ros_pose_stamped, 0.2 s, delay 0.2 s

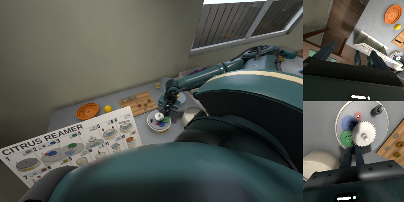R 290 -363 875, 1 0 -100, 93 36 1, 13. L 505 314 1252, 0 0 -100, 0 -100 0, 110. Base. Head -42 48. Camera 88 -53 1389, 50 -45 -74, -67 -74 0
right_pose: {position: {x: 0.2898, y: -0.3627, z: 0.8748}, orientation: {x: 0.564, y: 0.826, z: 0.004, w: 0.001}}
right_gripper: {position: 0.0130}
left_pose: {position: {x: 0.5049, y: 0.3137, z: 1.2521}, orientation: {x: 1.000, y: 0.001, z: 0.000, w: 0.000}}
left_gripper: {position: 0.1100}
base: {forward: 0.0000, left: 0.0000, turn_left: 0.000}
head: {pan: -0.734, tilt: 0.838}

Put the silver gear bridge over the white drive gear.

right_pose: {position: {x: 0.2901, y: -0.3628, z: 0.8748}, orientation: {x: 0.564, y: 0.826, z: 0.004, w: 0.002}}
right_gripper: {position: 0.0280}
left_pose: {position: {x: 0.5052, y: 0.3136, z: 1.2521}, orientation: {x: 1.000, y: 0.001, z: 0.000, w: 0.000}}
base: {forward: -0.0003, left: 0.0000, turn_left: 0.000}
